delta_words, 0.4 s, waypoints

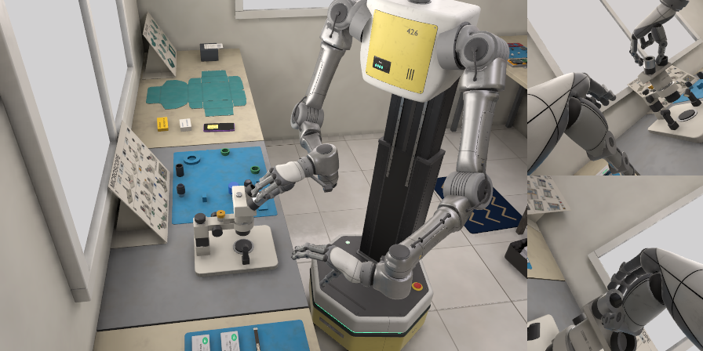R 0 883 1096, -72 69 -7, -53 -61 -59, 36, tips 14 23 134, 26 75 135, 7 75 135, -11 46 60. L 140 964 891, -69 67 27, 62 74 -25, 104, tips 9 10 133, 25 -112 135, 6 -113 135, -11 -113 131. Base. Camera 1891, 0 59 81, 100 -1 0

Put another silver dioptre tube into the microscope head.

R right 22 up 20 away 9 tipright 1 open 16t499493500i500510500m500510500r500498510 L right 0 tipaway 0t500500500m500500500 B500500500
